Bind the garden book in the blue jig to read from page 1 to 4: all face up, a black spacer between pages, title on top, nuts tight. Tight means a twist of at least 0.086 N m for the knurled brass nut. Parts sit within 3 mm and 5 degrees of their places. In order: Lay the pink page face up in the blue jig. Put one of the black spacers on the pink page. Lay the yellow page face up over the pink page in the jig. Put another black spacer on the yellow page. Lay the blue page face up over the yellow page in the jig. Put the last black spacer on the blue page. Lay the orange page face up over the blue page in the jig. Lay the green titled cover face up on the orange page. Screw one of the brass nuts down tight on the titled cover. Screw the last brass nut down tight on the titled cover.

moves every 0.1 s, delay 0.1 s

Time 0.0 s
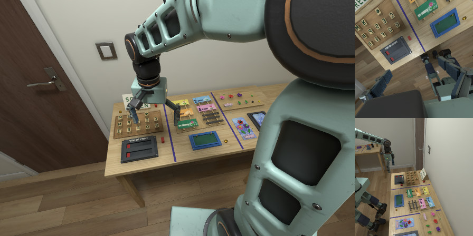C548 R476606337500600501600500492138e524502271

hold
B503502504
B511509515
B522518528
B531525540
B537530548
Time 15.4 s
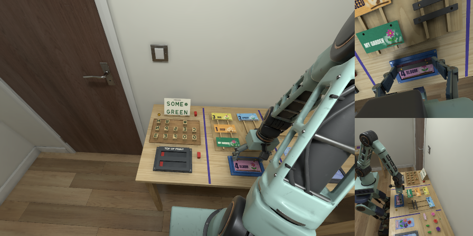C548 R580661327500600500600500494109e559514291

R500504500
R500504500
R500504500
R500504500
hold
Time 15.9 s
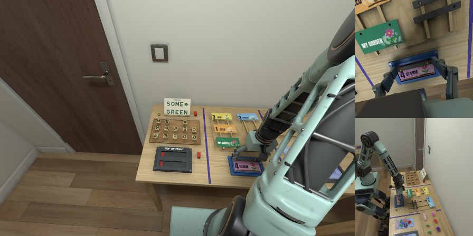C548 R580663327500600500600500494109e560515293

hold
hold
R500500500500500500510
R500499500
R500493500
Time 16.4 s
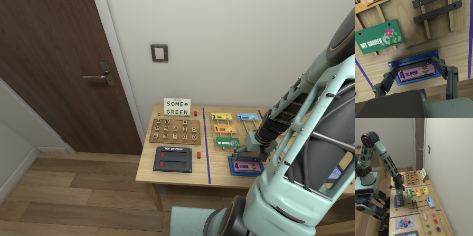C548 R580663327500600500600500494120e559515293

R499487503
R497484515
R495485530500500500504
R492492542
R491498548e500512522
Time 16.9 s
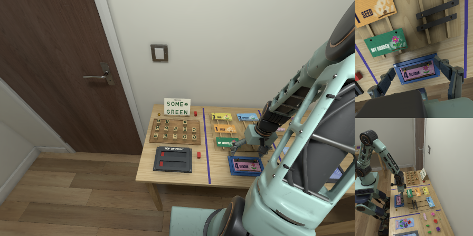C548 R577656339500600500600500493123e556514294

R490501550
R490501552501500500503
R490501552
R491501551
R490501552
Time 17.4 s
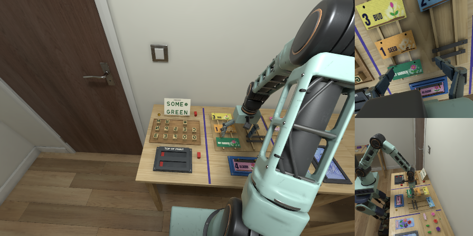C548 R572657367500600500600500494126e555524308

R490501552500500500504
R490500552
R491501551
R491501547
R492502543
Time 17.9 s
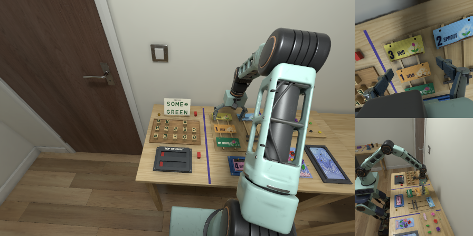C548 R567657392500600499600500494130e552539323

R495503530
R498505517
R499503507
hold
hold
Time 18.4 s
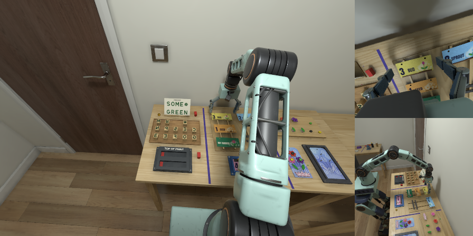C548 R565659404500600499600500494131e551547328

hold
hold
hold
R501500500
hold
hold
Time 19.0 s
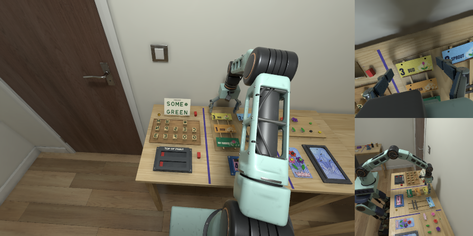C548 R566659404500600500600500494130e551546328

hold
R500503500
R500506500500499500500
R500510501
R500513501
R500512500
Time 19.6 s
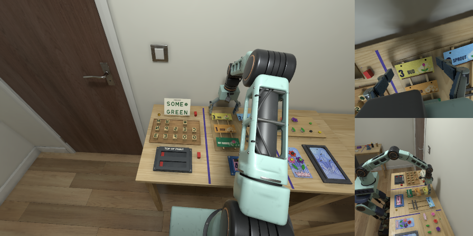C548 R566663404500600500600500495130e551549329

R500507500
R500503500
hold
R500500500500500500484
R500500500
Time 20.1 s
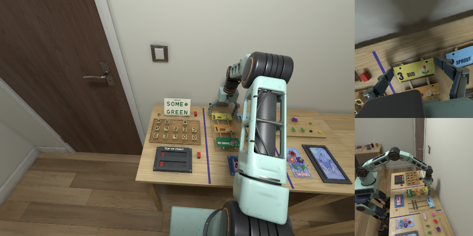C548 R566665404500600500600500495131e551550330

hold
hold
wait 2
R500499500500500500494
R500494500
R500488498
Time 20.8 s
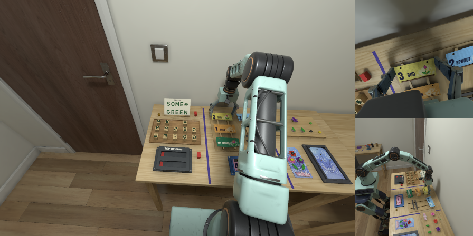C548 R566664404500600500600500495119e551549329

R502482488
R505480477
R507486464
R508496455
R509500451
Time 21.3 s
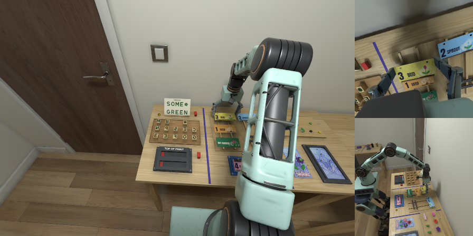C548 R568657392500600501600500495119e553535319

R510500450
R510500450
R509501451
R509500451
R509500450
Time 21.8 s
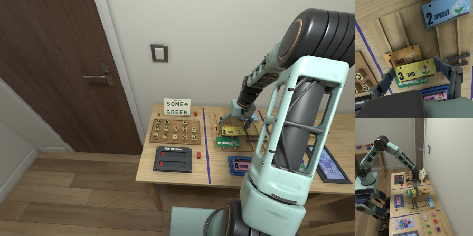C548 R573657362500600501600500495119e555522305

R509500450
R509500452
R509500453
R509501455
R507501464
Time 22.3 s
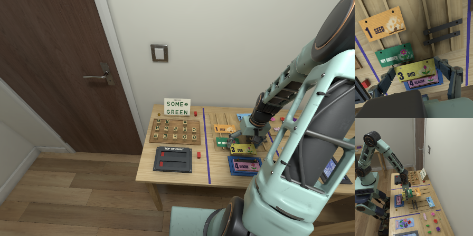C548 R578657338500600501600500495119e557513292

R505502473
R503505482
R502508489500501500500
hold
R501502499500500500500
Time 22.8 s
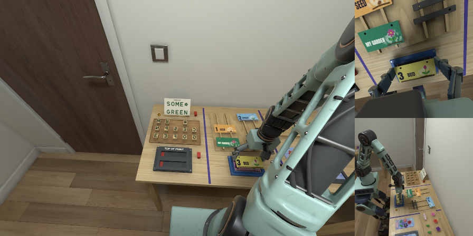C548 R580660326500600500600500494119e559513289

hold
R500500500
hold
R499501500500500501500
R499503499500499503500
R499504499
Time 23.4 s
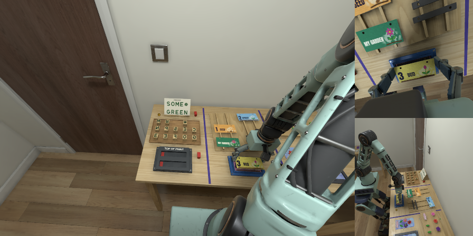C548 R580660326499600500600501494119e560513289

R500505500
R500505501
R500505500
R500505500
R500505500
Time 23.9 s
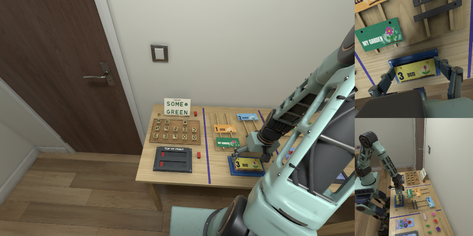C548 R580663326497600500600503495119e562515291

R500503500
R500501500
hold
hold
R500500500500500500510
hold
